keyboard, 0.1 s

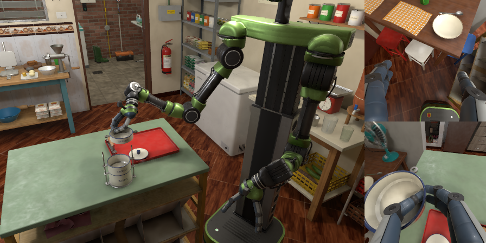R -318 686 1141, -53 63 -57, -73 0 68, 0, tips 0 -7 144, 12 6 145, -12 7 146. L 240 813 713, -34 82 -46, -75 6 66, 126, tips 0 75 145, 12 -74 147, -12 -74 147. Base. Camera 1814, 1 48 88, 100 -2 0

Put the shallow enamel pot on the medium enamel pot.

R> a4 f2 s9 q1
